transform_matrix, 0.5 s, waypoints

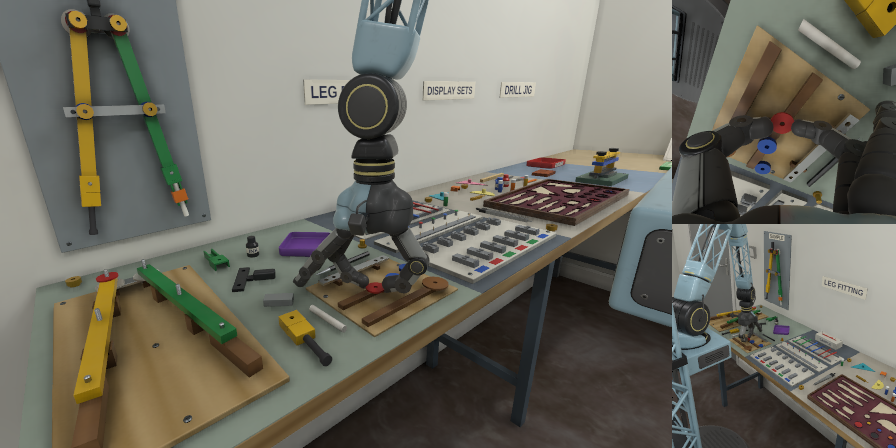R 474 157 16, 0 0 -100, 91 42 0, 22, tips 0 -26 158, 30 119 162, 0 19 160, -30 120 161. Camera 140 532 297, 71 -63 -33, -67 -74 -4
matrix: -0.424 0.906 -0.002 0.474 0.906 0.424 0.000 0.157 0.001 -0.002 -1.000 0.016; gripper: 0.022; thumb: 0.000 -0.026 0.158; index: 0.030 0.119 0.162; middle: 0.000 0.019 0.160; ring: -0.030 0.120 0.161

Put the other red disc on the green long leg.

matrix: -0.428 0.904 0.002 0.479 0.904 0.428 -0.001 0.162 -0.001 0.002 -1.000 0.056; gripper: 0.007; thumb: 0.000 -0.020 0.155; index: 0.030 0.106 0.171; middle: 0.000 0.011 0.156; ring: -0.030 0.104 0.171
